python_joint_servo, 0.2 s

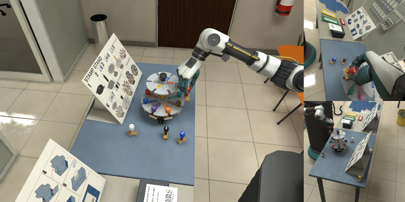R joints 17 55 97 86 -87 -49, 440 -406 234, 0 0 -100, 50 87 0, 16, tips 15 30 124, 24 61 126, 6 61 125, -10 43 56, -22 42 51. Torso joints 445. Base. Camera 303 319 888, 27 -65 -71, -93 -37 -1
arm.servo_j([0.295, 0.965, 1.700, 1.501, -1.520, -0.854])
arm.gripper.move(0.016)
arm.move_thumb(0.015, 0.030, 0.124)
arm.move_index(0.024, 0.061, 0.126)
arm.move_middle(0.006, 0.061, 0.125)
arm.move_ring(-0.010, 0.043, 0.056)
arm.move_little(-0.022, 0.042, 0.051)
torso.move(0.445)
base.move(0.000, 0.000, 0.000)

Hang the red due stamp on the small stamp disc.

arm.servo_j([0.395, 0.961, 1.537, 1.496, -1.584, -0.947])
arm.gripper.move(0.001)
arm.move_thumb(0.016, 0.044, 0.120)
arm.move_index(0.023, 0.052, 0.123)
arm.move_middle(0.006, 0.055, 0.123)
arm.move_ring(-0.011, 0.042, 0.056)
arm.move_little(-0.021, 0.042, 0.051)
